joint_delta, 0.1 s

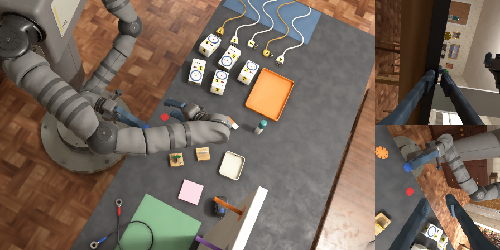R joints 80 31 -87 60 -102 136 -78, 510 -168 185, -64 42 -65, -57 30 76, 36. L joints 41 -11 -124 77 2 -125 -112, 399 -189 1, 98 -22 0, 0 0 100, 13. Camera 592 -737 1390, -1 40 -92, 97 24 9

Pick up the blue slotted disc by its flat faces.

R500501501501500499502500 L500500500501500500500487
